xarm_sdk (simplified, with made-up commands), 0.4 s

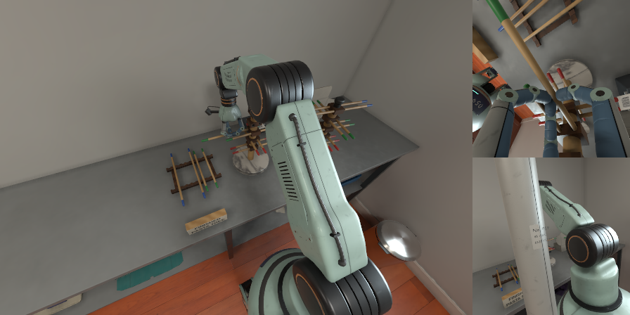R 585 -19 224, -16 0 -99, 51 -85 -9, 6, tips 0 -9 133, 15 8 133, -7 3 133. Base. Head -22 50. Camera 39 181 766, 59 -24 -77, -38 -93 0
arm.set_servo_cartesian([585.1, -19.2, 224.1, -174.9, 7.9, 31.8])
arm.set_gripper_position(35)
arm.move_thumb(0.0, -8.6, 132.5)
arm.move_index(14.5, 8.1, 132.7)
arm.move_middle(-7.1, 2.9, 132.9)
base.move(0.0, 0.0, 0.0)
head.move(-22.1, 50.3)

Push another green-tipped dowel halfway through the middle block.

arm.set_servo_cartesian([585.4, -30.7, 224.0, -175.1, 8.1, 31.9])
arm.set_gripper_position(0)
arm.move_thumb(0.0, -5.5, 131.0)
arm.move_index(9.6, 5.2, 129.7)
arm.move_middle(-2.1, 1.0, 129.9)
base.move(0.0, -0.1, 0.0)
